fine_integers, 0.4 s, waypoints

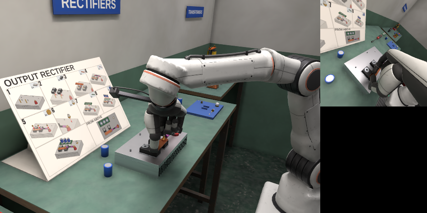R 488 325 71, 1 0 -100, 36 -93 1, 0, tips 24 53 155, 26 80 157, 9 64 89, -15 60 80, -31 59 72. Base. Camera 155 951 476, 43 -83 -36, -88 -48 6
48801,32460,7114,30831,5790,191,0,2402,5267,15463,2580,8026,15714,912,6428,8935,-1471,6049,7963,-3141,5920,7198,0,0,0

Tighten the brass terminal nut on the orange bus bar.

48745,32379,7211,28696,12804,85,384,2403,4917,15457,2479,8382,15716,912,6278,9585,-1421,5799,8313,-3041,5670,7498,7,7,0
